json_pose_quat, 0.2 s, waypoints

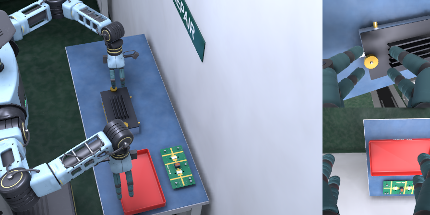R 388 -426 1021, 0 0 -100, 0 100 0, 112, tips 19 -66 131, 19 66 131, -19 66 131, -19 -66 131. L 484 88 901, 0 -25 -97, -14 -96 25, 35, tips 19 26 131, 19 -26 131, -19 -26 131, -19 25 131. Base. Camera 254 -1244 2349, 19 61 -77, 96 -26 3
{"right": {"position": [0.388, -0.426, 1.021], "rotation": [0.001, 0.001, -1.000, -0.001], "gripper": 0.112, "thumb": [0.019, -0.066, 0.131], "index": [0.019, 0.066, 0.131], "middle": [-0.019, 0.066, 0.131], "ring": [-0.019, -0.066, 0.131]}, "left": {"position": [0.484, 0.088, 0.901], "rotation": [0.128, 0.989, -0.072, 0.009], "gripper": 0.035, "thumb": [0.019, 0.026, 0.131], "index": [0.019, -0.026, 0.131], "middle": [-0.019, -0.026, 0.131], "ring": [-0.019, 0.025, 0.131]}, "base": [0.000, 0.000, 0.000]}

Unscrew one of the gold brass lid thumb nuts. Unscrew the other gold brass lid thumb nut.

{"left": {"position": [0.484, 0.087, 0.897], "rotation": [0.127, 0.989, -0.072, 0.010], "index": [0.019, -0.025, 0.131], "middle": [-0.019, -0.025, 0.131]}}
